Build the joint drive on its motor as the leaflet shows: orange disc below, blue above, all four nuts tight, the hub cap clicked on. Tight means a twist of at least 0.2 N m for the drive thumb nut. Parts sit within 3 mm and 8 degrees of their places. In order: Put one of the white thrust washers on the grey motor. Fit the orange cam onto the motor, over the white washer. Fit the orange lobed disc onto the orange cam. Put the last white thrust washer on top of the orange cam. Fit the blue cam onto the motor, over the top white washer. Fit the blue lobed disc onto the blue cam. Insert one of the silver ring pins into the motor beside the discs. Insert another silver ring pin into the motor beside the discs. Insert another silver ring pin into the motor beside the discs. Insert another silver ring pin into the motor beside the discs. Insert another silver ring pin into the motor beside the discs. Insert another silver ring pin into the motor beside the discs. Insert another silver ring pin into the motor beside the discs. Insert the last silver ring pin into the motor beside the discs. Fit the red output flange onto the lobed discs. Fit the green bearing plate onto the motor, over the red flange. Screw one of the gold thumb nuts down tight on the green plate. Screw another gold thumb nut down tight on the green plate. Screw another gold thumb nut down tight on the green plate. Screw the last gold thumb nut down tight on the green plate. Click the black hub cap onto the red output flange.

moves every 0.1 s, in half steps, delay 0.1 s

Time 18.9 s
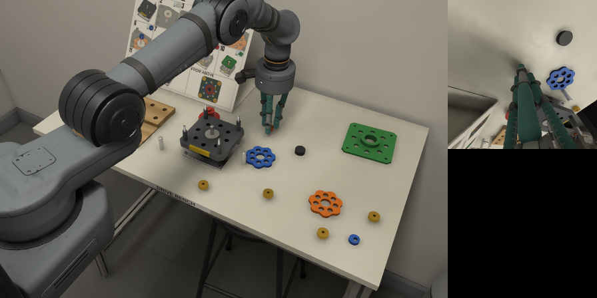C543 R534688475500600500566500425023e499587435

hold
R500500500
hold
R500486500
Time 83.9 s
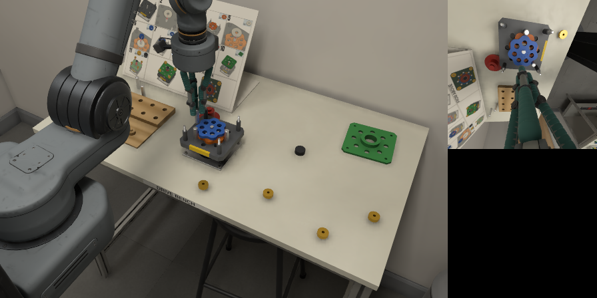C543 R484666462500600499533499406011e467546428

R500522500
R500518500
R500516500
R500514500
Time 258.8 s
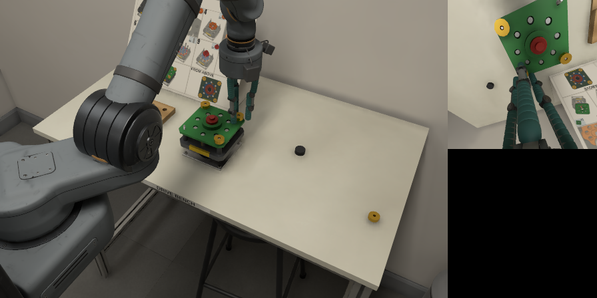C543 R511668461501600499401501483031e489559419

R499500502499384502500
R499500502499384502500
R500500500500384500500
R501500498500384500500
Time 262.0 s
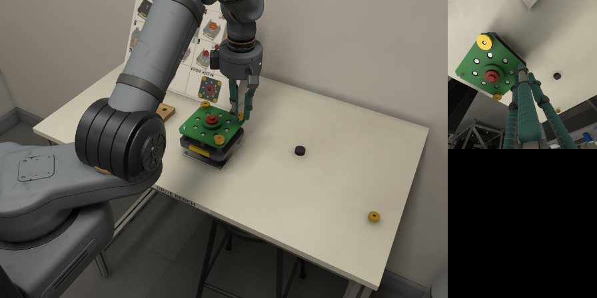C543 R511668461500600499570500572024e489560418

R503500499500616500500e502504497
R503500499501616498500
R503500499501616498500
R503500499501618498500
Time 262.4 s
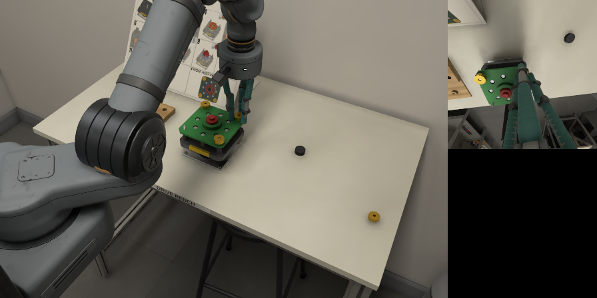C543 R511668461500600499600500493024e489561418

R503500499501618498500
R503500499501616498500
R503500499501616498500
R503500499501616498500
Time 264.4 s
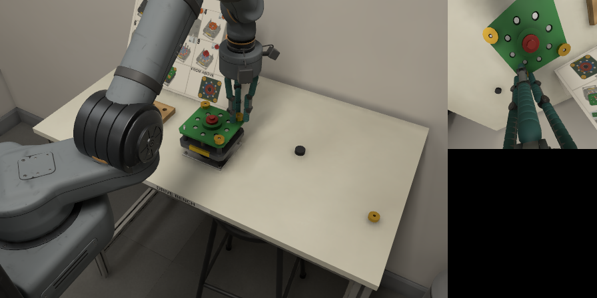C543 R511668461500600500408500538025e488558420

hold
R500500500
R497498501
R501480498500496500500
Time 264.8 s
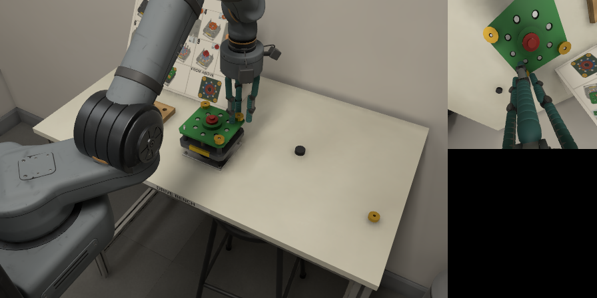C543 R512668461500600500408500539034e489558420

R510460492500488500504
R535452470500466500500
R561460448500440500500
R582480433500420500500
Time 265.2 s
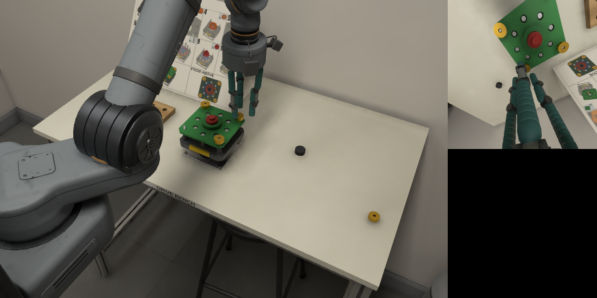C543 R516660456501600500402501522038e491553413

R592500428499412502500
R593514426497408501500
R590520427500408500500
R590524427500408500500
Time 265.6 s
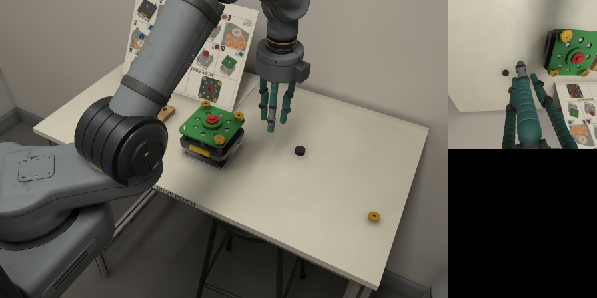C543 R538661439500600500414500450038e502556403

R593524426500408500500
R592526428500410500500
R592526428501410498500
R590526427501408498500
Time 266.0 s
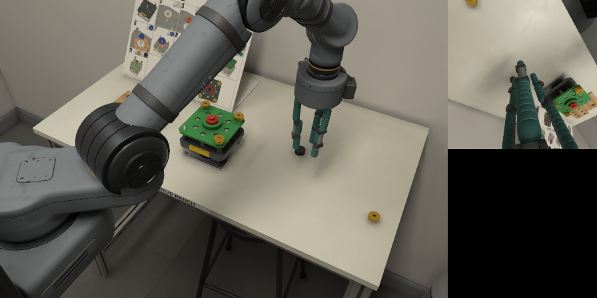C543 R557666422499600500465499406038e515564393

R592526425501408498500
R590530427501410498500
R588534430501412498500
R580540437499420497500
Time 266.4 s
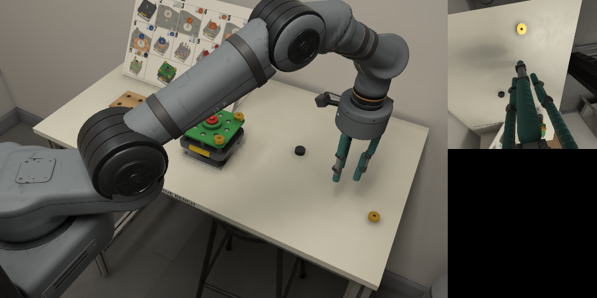C543 R576673406499600500531501405038e527577384

R569544446499432497500
R547540466499454497500
R527534484499476497500
R512518496499490497500
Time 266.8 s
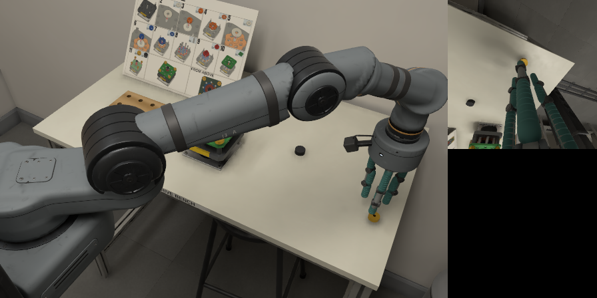C543 R586681397499600500561500421038e532592380

R504506500
R502500501
R499500502500500500500
hold
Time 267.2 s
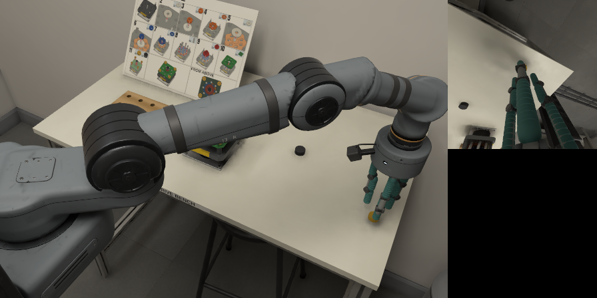C543 R587682397500600500564500423038e533593380

hold
R501518498
R502536497
R502542497
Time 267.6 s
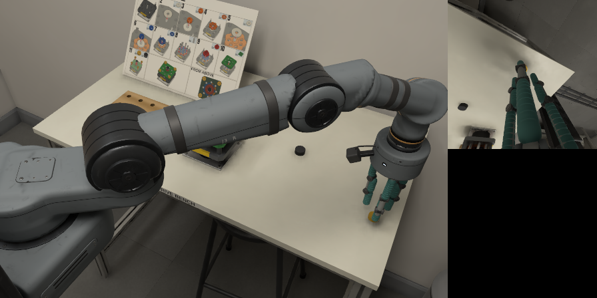C543 R587686397500600500563500423038e533596381

R501534498
R500520500
hold
hold
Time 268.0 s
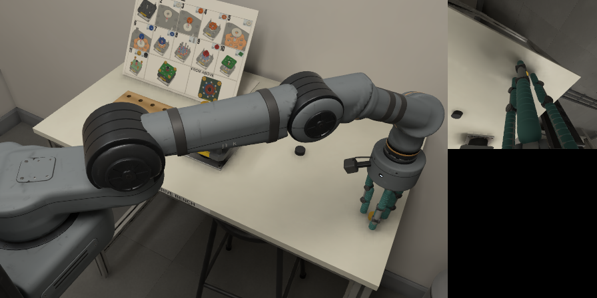C543 R587691397500600500564500423038e533600381

hold
R500500500500500500480
hold
hold
hold
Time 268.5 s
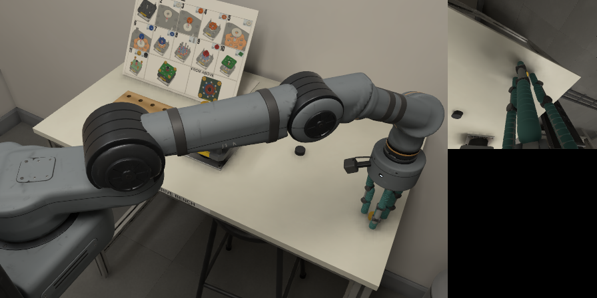C543 R587691397500600500564500423028e533599381

hold
hold
R500500500500500500493
hold
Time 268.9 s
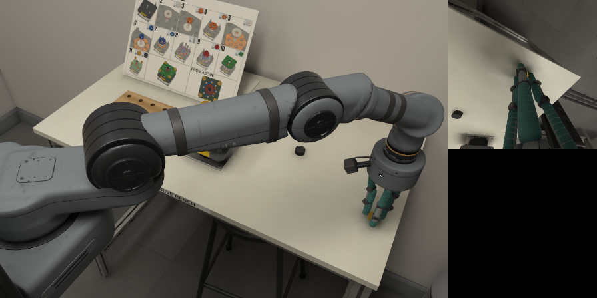C543 R587691397500600500564500423025e533599381

R497490501500498500500
R490470505500492500500
R470452514500478500500e485430493
R441446527500460500500e472406499
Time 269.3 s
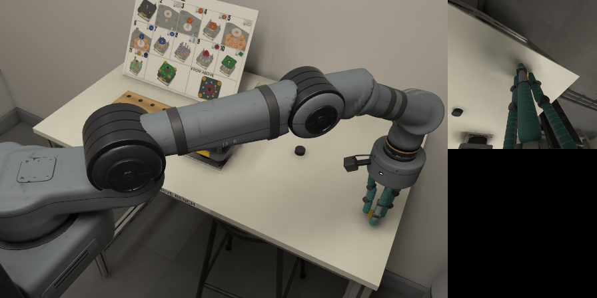C543 R585685398500600500569500428025e532591380

R417448535499444502500e457400509
R401454545499434502500e448410515
R397464549500428504500
R394470549500426504500
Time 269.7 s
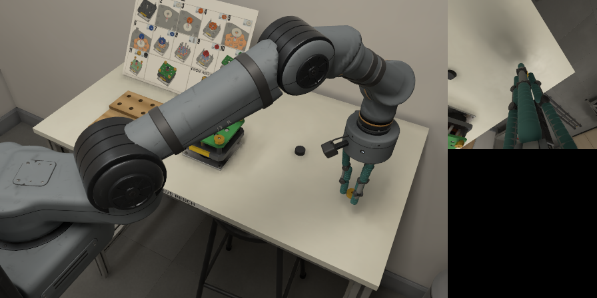C543 R568676406502600500592498461025e521571383

R394472549500426504500
R394472549499426502500
R394474549499424502500
R394474549499424502500
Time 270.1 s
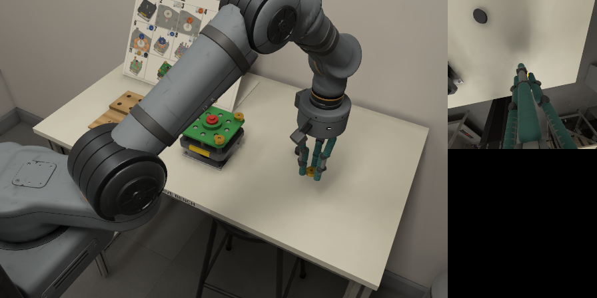C543 R545670417501600500599499516025e507559387

R394474549498426503500
R394474549498426503500
R393476551499426502500e440478521
R394476552499426502500
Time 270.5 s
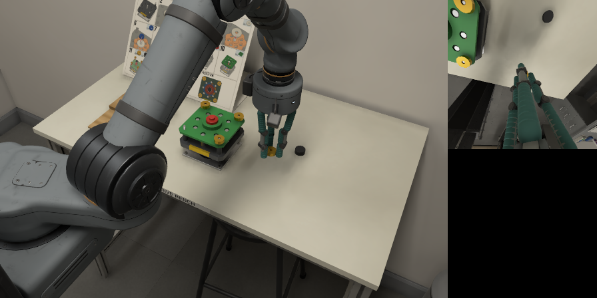C543 R523664428501600500574499567025e493552392

R395474548501426503500
R396474550501424503500
R394480552499424502500
R393486551499426502500
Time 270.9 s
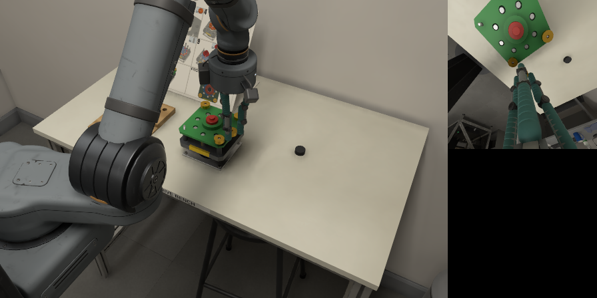C543 R500659440500600500527500596025e481547398

R399496548500430500500
R410510543500436500500
R433524531501452503500
R463534517501474503500
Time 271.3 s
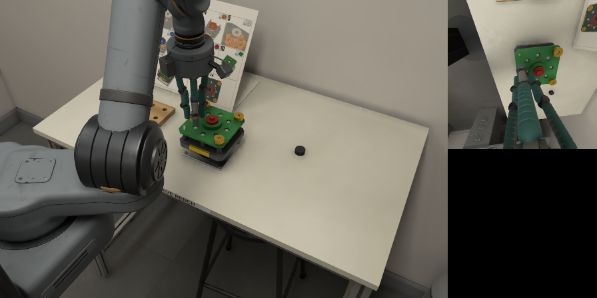C543 R478660450500600499473501596025e471548406

R486528508502490501500
R497512501
hold
R500498500500500500500
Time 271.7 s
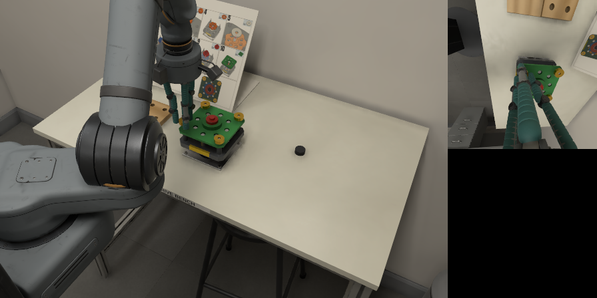C543 R476664451500600500469500595025e471550408

hold
hold
R502504501
R502506501
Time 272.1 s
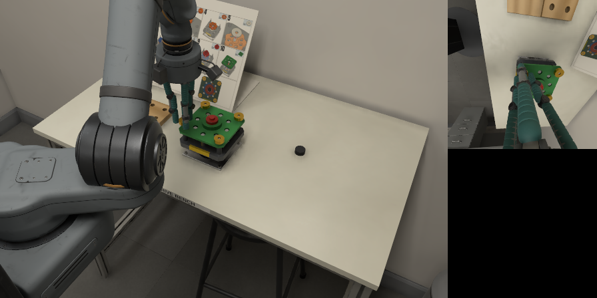C543 R476664451500600500469500595025e471550408

R499506502
R500508500
R500510500
R500510500
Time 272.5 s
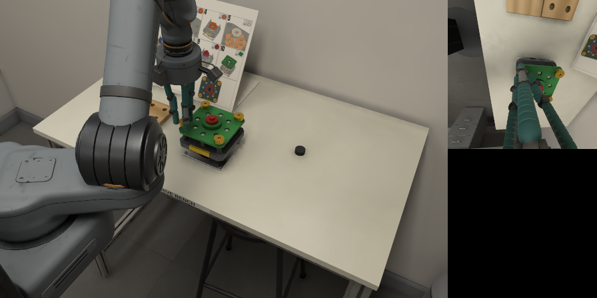C543 R476666452500600500469500595025e471551409

R500508500
R500506500
hold
hold
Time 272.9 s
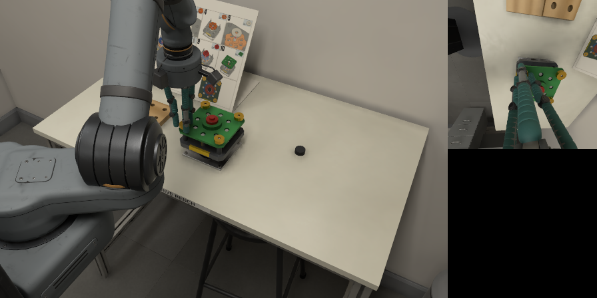C543 R476667452500600500469500595025e471552410

R500502500500548500500e500508496
R500502500500596500500
R500502500500614500500
R500502500500616500500
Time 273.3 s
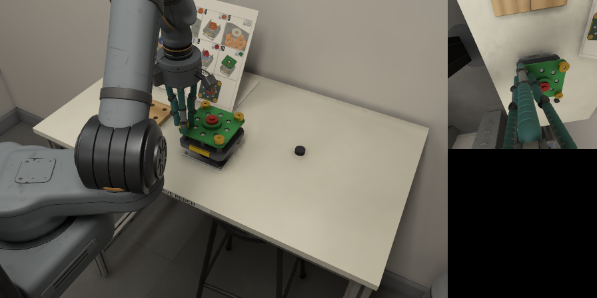C543 R476667452500600500514500599025e471552409

R500502500500616500500
R500502500500616500500
R500502500500616500500e500510496
R500502500500616500500
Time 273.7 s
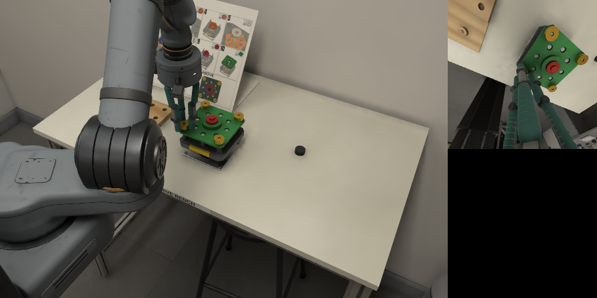C543 R476667452500600500585500553025e471553409

R500502500500616500500
R500502500500616500500
R500502500500616500500
R500502500500616500500
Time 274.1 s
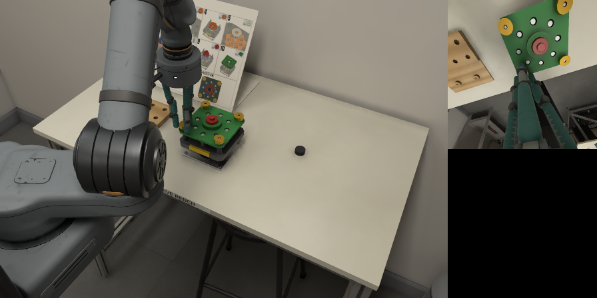C543 R476667452500600499591499459025e471553408

R500502500500616500500
R500502500500616500500
R500502500500616500500e501508491
R500502500500618500500
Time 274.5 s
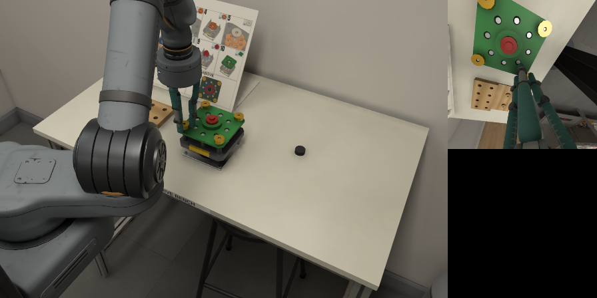C543 R476667452500600499527499404025e471554408

R500502500500616500500
R500500500500616500500
R500500500500616500500
R500500500500616500500
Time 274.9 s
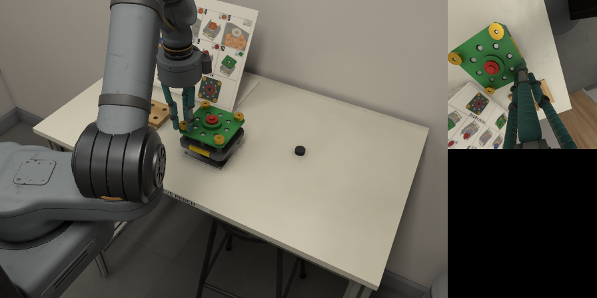C543 R476667452500600499453499412025e471555407

R500500500500616500500
R500500500500616500500
R500500500500616500500
R500500500498608499500e500510493
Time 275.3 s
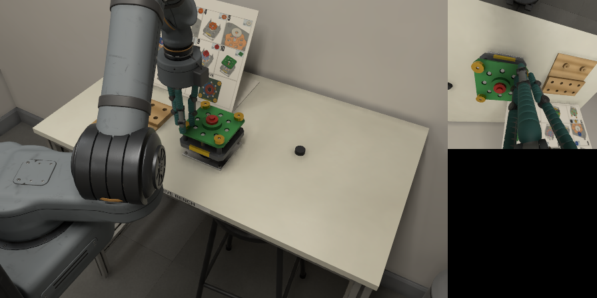C543 R476667452500600500402500479025e471555407

R500500500498566499500
R500500500500524500500
hold
hold
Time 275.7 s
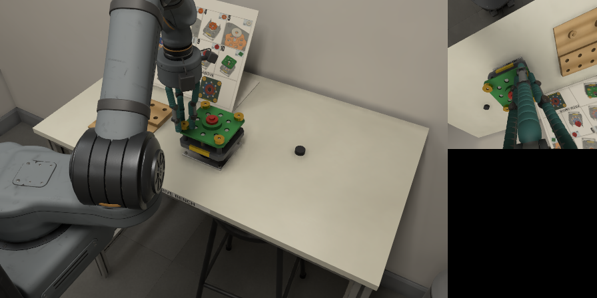C543 R476667452500600499402500520025e471557406

R500500500500500500510
R500500500500500500506
hold
hold
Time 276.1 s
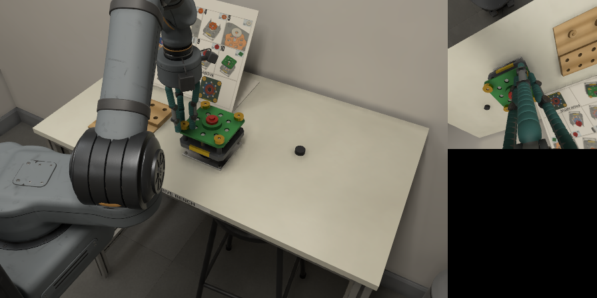C543 R476667452500600499402500520031e471557406

R500500500500492500500
R500500500500452500500
R500500500500408500500
R500500500500388500500
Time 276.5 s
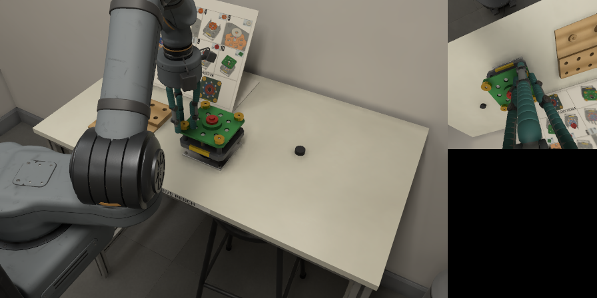C543 R476667451500600499400500495031e471556406

R500502500500384500500
R500502500500384500500
R500500500500384500500
R500500500500384500500e500500500
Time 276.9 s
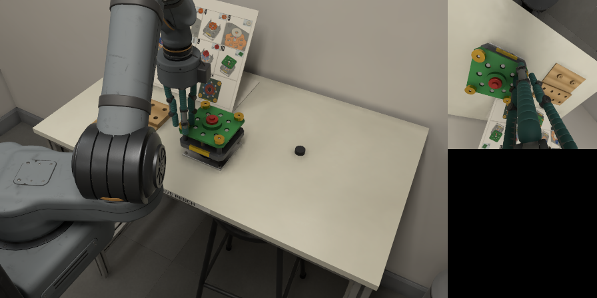C543 R476667451500600499439500421031e471555407

R499500502500384500500
R500500500500384500500
R500500500499384502500
R500500500499384502500
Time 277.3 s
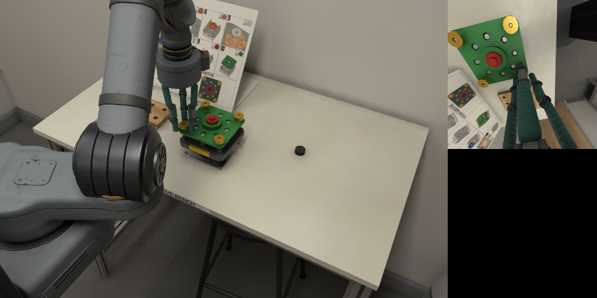C543 R476667452500600500522500402031e471554408

R500500500500384500500
R500500500500386500500
R500500500500386500500e500502496
R502500501500384500500
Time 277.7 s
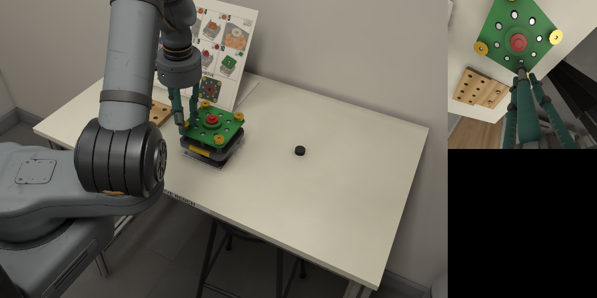C543 R476667452500600500593500463031e471554408

R501500498500384500500
R500502500500384500500
R500502500500384500500
R500500500500384500500
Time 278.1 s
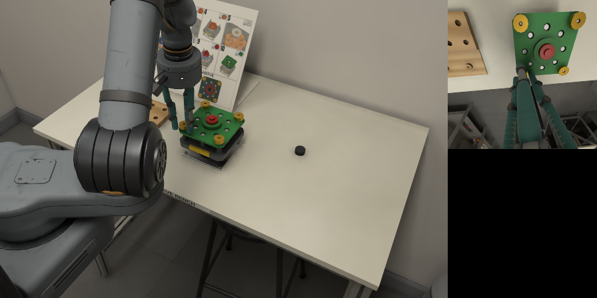C543 R476668452500600500588500548031e471553409

R500498500500384500500
R500500500498384499500
R499502502498384499500e498504503
R500502500500384500500
